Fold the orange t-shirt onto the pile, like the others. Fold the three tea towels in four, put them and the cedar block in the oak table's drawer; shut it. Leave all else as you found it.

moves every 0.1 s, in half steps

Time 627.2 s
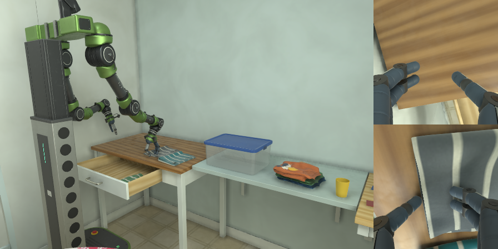C511 R434651730504600504568495573043t500469645i512529647m488529647e409557671 L348622796515594531550520416050t500534646i512467647m488467647e304571711

R502506499t500518495i500486497m500486497
R502506499t500525491i500480494m500480494
R501504497t500522491i500480494m500481494
R501502497t500515495i500485496m500485496
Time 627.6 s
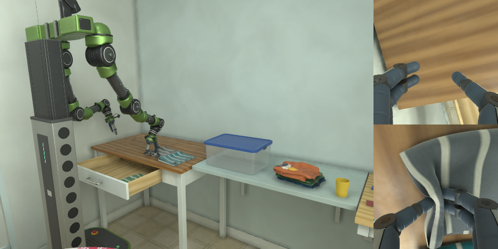C511 R434652730503600503568496573009t500489639i512515643m488515642e409555672 L348622796515594531550520416050t500534646i512467647m488467647e304571711

R502500499t500510497m500489498
Rt500508498i500491499m500491499
R501502497502500499500t500512496i500490498m500490498
R502502499t500510496i500492498m500492498
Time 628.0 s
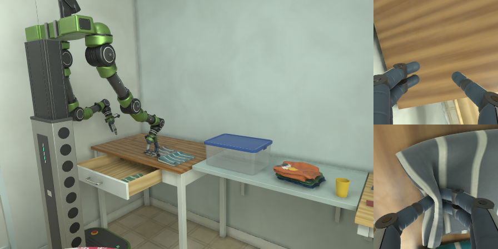C511 R434652731504600503568495573007t500488642i512512643m488512643e410555673 L348622796515594531550520416050t500534646i512467647m488467647e304571711

Rt500516493i500488496m500488496
R502502499t500515494i500489497
R502502499502500499500t500513494i500490497m500490497
Rt500512495i500492498m500492498
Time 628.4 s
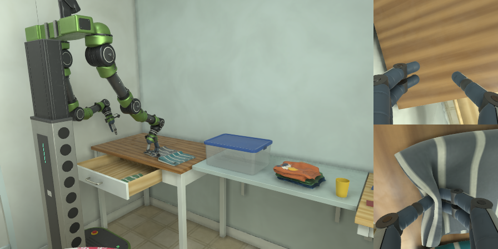C511 R435652731504600504568494573006t500488642i512511644m488511644e410555673 L348622796515594531550520416050t500534646i512467647m488467647e304571711

Rt500510496i500494498m500494498
Rt500507498i500496499m500495499
Rt500505499i500497500m500497500
Rt500504499i500498500m500498500
Rt500506499i500497500m500497500
R501504497t500514494i500491497m500491497
Rt500519491i500487495m500487495
R502504499502500499500t500521489i500485494m500485494
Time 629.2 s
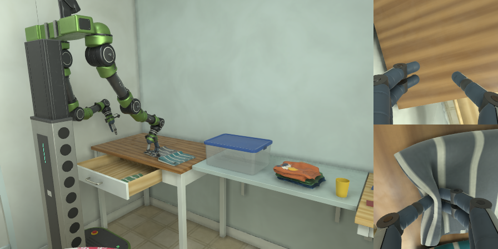C511 R435652731504600504568494573006t500487643i512510644m488511644e410555673 L348622796515594531550520416050t500534646i512467647m488467647e304571711

R502504499502500496500
R503504501
R503502501
hold
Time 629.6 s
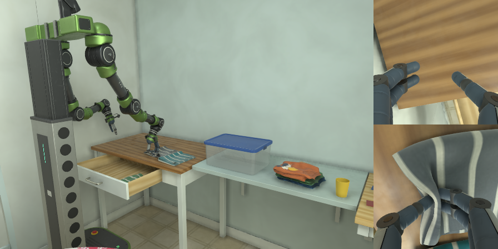C511 R435652732506600505568492573005t500488643i512510644m488510644e410555673 L348622796515594531550520416050t500534646i512467647m488467647e304571711

R504500500
hold
hold
hold
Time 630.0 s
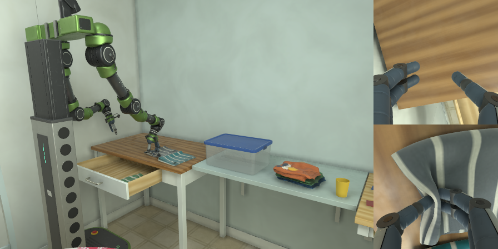C511 R436651732506600505568492573005t500488643i512510644m488510644e410555673 L348622796515594531550520416050t500534646i512467647m488467647e304571711

R498500497
R498496497503500498500
R497490495505500497500
R496482493509500492500i500486494m500486494
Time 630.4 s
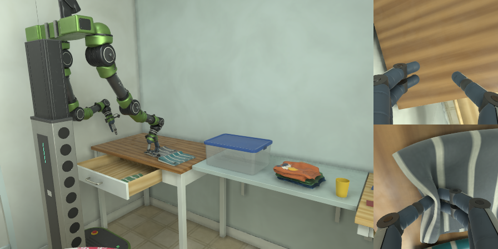C511 R436651732507600507568490573004t500488643i512509644m488510644e409556671 L348622796515594531550520416050t500534646i512467647m488467647e304571711

R495472491512500488500
R492466491515502486500
R491460489517504485500
R491456489517506485500
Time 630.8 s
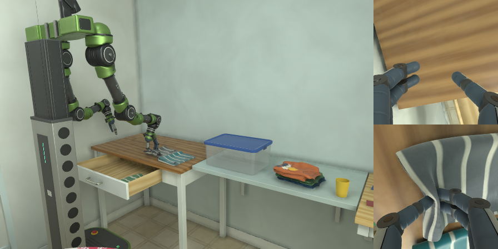C511 R435645731514598515568479571004t500488643i512509644m488510644e403563661 L348622796515594531550520416050t500534646i512467647m488467647e304571711

R491456489516506484500
R495468491512504488500
hold
hold
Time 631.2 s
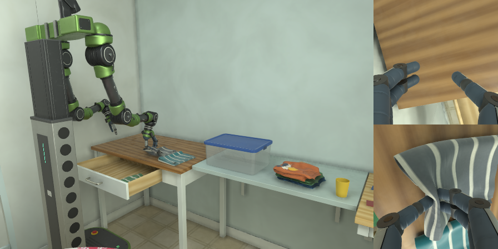C511 R434640730521596520568471568004t500488643i512509644m488510644e399567653 L348622796515594531550520416050t500534646i512467647m488467647e304571711

hold
hold
hold
R499498498
R497492495502500496500
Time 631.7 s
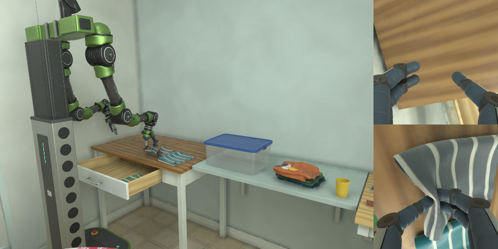C511 R434641730521596520568471568004t500488643i512509644m488510644e399567653 L348622796515594531550520416050t500534646i512467647m488467647e304571711

R493482492508502493500
R488470488512502488500
R484464484515502486500
R483458482516502484500
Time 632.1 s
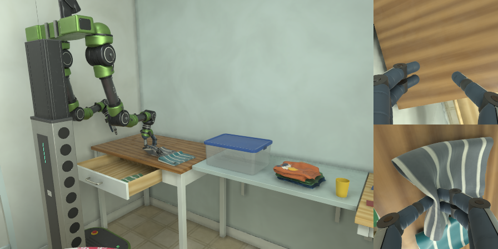C511 R433637729526593525567464565004t500488643i512509644m488510644e395569648 L348622796515594531550520416050t500534646i512467647m488467647e304571711

R482458481516502484500
R480456479516502484500
R478454478514500485500
R475450478514500485500m500485494
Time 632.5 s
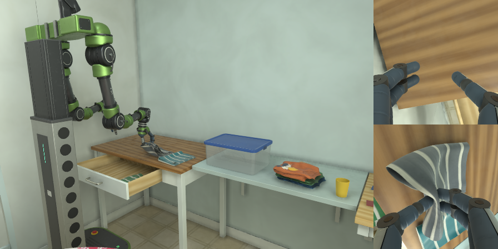C511 R430630726534588533563453561004t500488643i512509644m488510644e390572638 L348622796515594531550520416050t500534646i512467647m488467647e304571711

R475446478516500484500
R473444474516500484500
R470440474517500485500
R468440470517500485500
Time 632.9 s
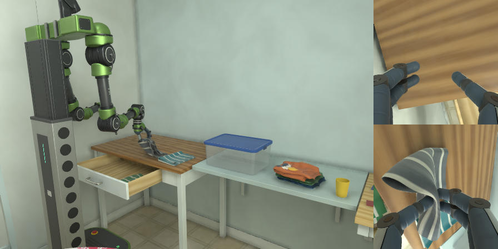C511 R426622723541582539559443557004t500488643i512509644m488510644e386573628 L348622796515594531550520416050t500534646i512467647m488467647e304571711

R466444471516500484500t500521489
R468450470514500485500
R469458472510502489500i500486494
R470464474508502493500
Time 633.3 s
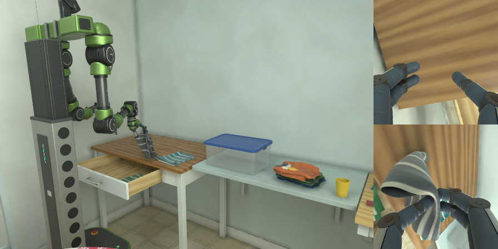C511 R421612718548574546553433552004t500488643i512509644m488510644e384573619 L348622796515594531550520416050t500534646i512467647m488467647e304571711

R471468475506502494500
R473472474504502495500
R473476474504502495500
R478484478
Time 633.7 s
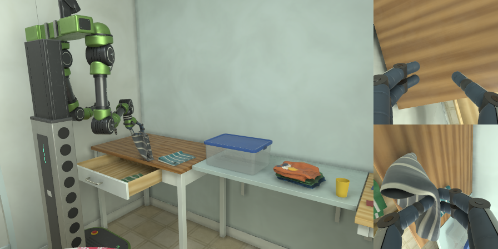C511 R416607714551572547552430549004t500488643i512509644m488510644e383573613 L348622796515594531550520416050t500534646i512467647m488467647e304571711

R485490486
R493496492502500499500
hold
hold
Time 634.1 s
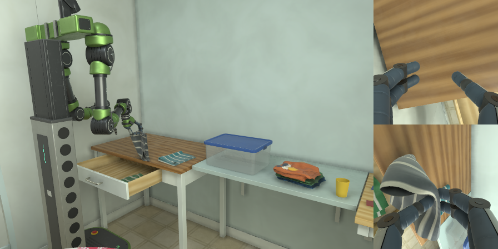C511 R414606713552571548552429548004t500488643i512509644m488510644e383572611 L348622796515594531550520416050t500534646i512467647m488467647e304571711

hold
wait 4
R476496491500504500500
R451492485499510503500
R431490478498512504500
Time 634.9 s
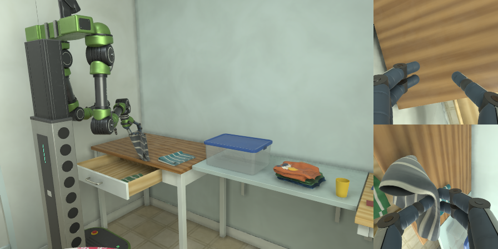C511 R411606712553571547553429547004t500488643i512509644m488510644e383572610 L348622796515594531550520416050t500534646i512467647m488467647e304571711

R427490479498514504500
R429494479498514504500
R430494481498514504500
R432496484498514504500
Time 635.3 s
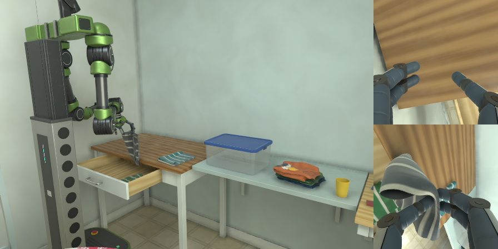C511 R400604709555573542558431544004t500488643i512509644m488510644e386572610 L348622796515594531550520416050t500534646i512467647m488467647e304571711

R436496490496514505500
R439498492495518508500
R441500495496524509500
R442502497496528512500
